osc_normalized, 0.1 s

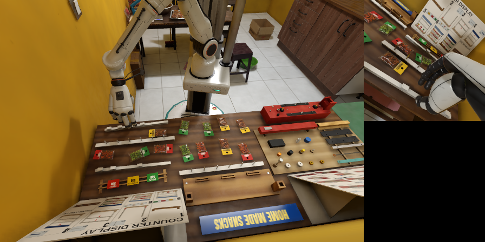R 521 -326 63, 0 0 -100, 94 33 0, 27, tips 21 43 177, 34 91 178, 9 91 178, -14 57 94, -30 55 85. Base. Camera 999 11 743, -60 -9 -79, -16 99 1

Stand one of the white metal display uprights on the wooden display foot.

[0.006, -0.004, -0.063, 0.000, 0.000, 0.000, 0.60, 0.000, 0.000, 0.000, 0.000, 0.000, 0.000, 0.000, 0.000, 0.000, 0.000, 0.000, 0.000, 0.000, 0.000, 0.000, 0.000, 0.000, 0.000]
